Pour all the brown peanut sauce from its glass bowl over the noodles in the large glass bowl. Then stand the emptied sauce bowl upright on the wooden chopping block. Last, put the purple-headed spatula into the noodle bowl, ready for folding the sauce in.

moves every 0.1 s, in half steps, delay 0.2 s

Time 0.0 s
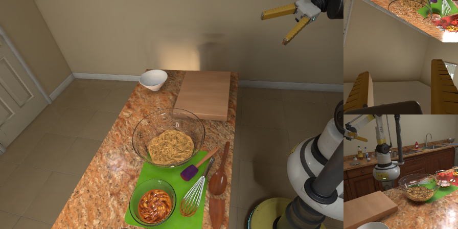C544 R582589445408524468539540417111e632534365

hold
R500504500
R500514500e500514500
R500528500e500530500
R500540500e500542500
R500550500e500544504
R500554500e500544506
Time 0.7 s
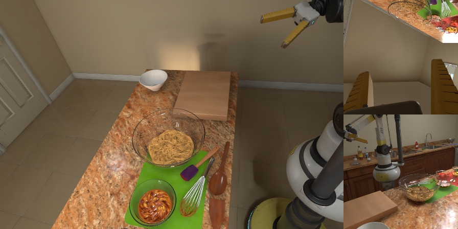C544 R582594445408524468539540417111e632537365

R500550500e500544504
R500542500e500542500
R500542500e500542500
R500542500e500542500
R500542500e500544498
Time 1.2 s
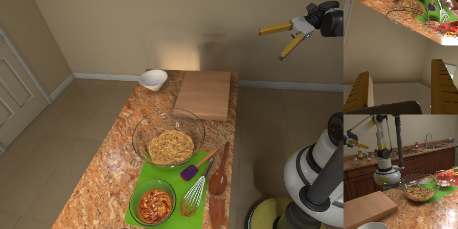C544 R582606445408524468539540417111e632548366

R500542500e500544498
R500542500e500544500
R500544500e500544500
R500544500e500544500
R500538500e500544498
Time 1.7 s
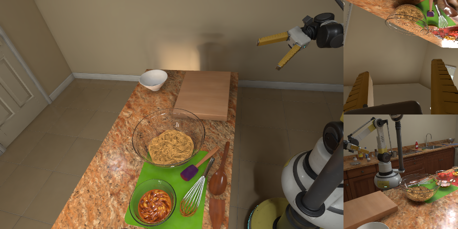C544 R582618445408524468539540417111e632559366

R500526500e500540492
R500512500
hold
hold
hold
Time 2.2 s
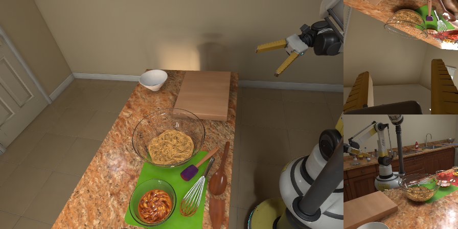C544 R582624445408524468539540417111e632569365

hold
R486508484504496498496
R472516468510494496487
R452526446516490494500
R440532432520486494482
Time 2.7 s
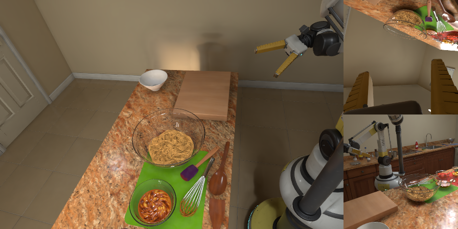C544 R581626444409526467541541419111e631569364

R432536424524484492500
R432534424524484492491
R434534424524484492500
R432536426524484492490
R430536424524484492500
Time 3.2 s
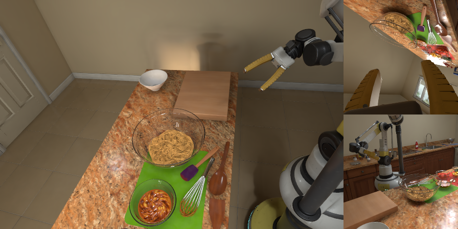C544 R564634426416538462554552434080e632569351

R432536424522484492491
R434536426522484492500
R434534428524484492492
R432534428524484494500
R430536426524484494493
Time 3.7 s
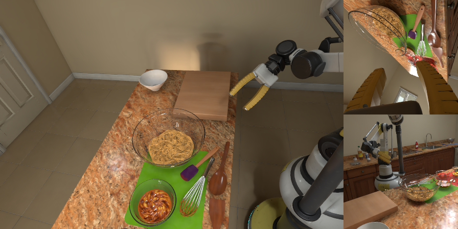C544 R546644406426553459567559455058e640571341

R432538428522484492500
R432540430522484492495
R430540430522484494500
R428540432522484494497
R428542434522486494500
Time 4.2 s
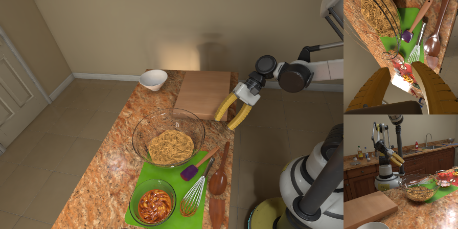C544 R528654387436566461576561479045e647571345

R428542434522486494500
R428542434522484492500
R428544436522484492500
R426546438522484494500
R428546438522484494497
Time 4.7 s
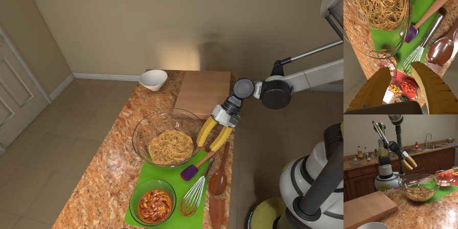C544 R510665369446578467582557502042e639569357

R426546438522484492500
R424548436522484492500
R430544440520486494500
R436540446518486494500
R452530460514490496500
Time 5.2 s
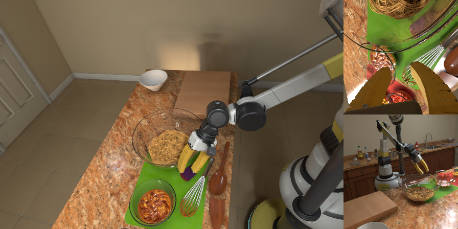C544 R490677353456587477583549525040e616570362

R470520476510494498500
R488508488
hold
hold
hold
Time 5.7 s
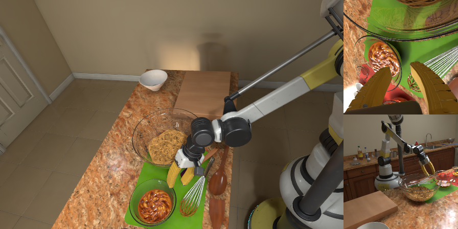C544 R481683345460590483583544535040e602573359

hold
hold
R498508498
R492516496
R484530492
R480540488498500502500
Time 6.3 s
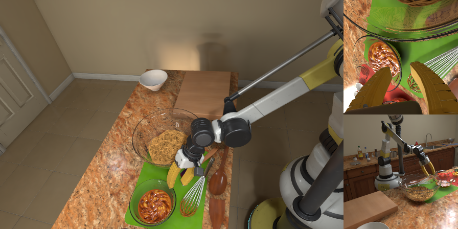C544 R481684345459590483583544535040e602574359

R480544486498500504500
R480542488
R482538490500500502500
R484532492
R492522494
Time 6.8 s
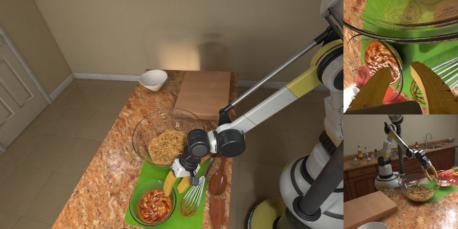C544 R476695342458589482582546535040e592577358

R494512496
hold
hold
R500500500500500502460
hold
